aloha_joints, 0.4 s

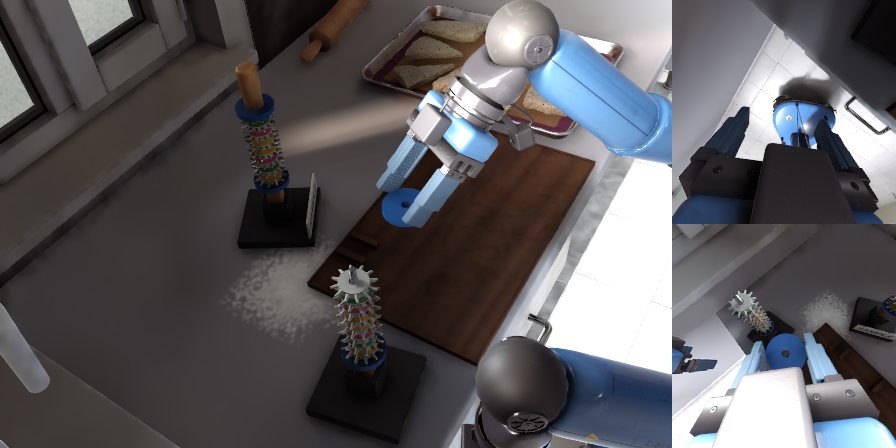R joints -18 22 113 10 -94 -10, 607 -8 259, 56 36 -75, 54 -84 0, 56. L joints 6 11 104 0 -115 -6, 488 257 82, 0 0 -100, 0 -100 0, 94. Torso joints 789. Base. Camera 550 561 818, 17 -67 -72, -98 -14 -10
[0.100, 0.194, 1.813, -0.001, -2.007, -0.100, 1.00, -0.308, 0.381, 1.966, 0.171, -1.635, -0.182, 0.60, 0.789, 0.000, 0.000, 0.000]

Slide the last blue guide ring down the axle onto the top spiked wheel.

[0.100, 0.194, 1.814, 0.000, -2.008, -0.100, 1.00, -0.444, 0.569, 1.740, 0.082, -1.582, -0.090, 0.49, 0.789, 0.000, 0.000, 0.000]
